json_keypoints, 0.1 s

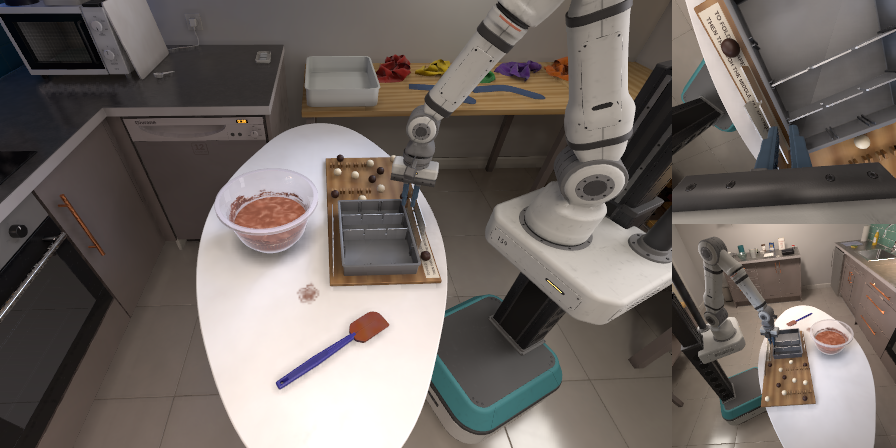R 327 -244 104, 0 1 -100, 74 -67 -1, 12. Base. Camera 818 307 688, -32 -65 -69, -90 44 1
{"arm": {"points": [326.5, -245.8, 224.1, 314.7, -233.5, 104.3, 338.8, -255.3, 104.1]}, "base": [0.0, 0.0, 0.000]}

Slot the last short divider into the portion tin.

{"arm": {"points": [310.7, -248.2, 224.0, 296.6, -239.7, 104.0, 324.8, -255.8, 104.0]}, "base": [-0.1, 0.0, -0.001]}
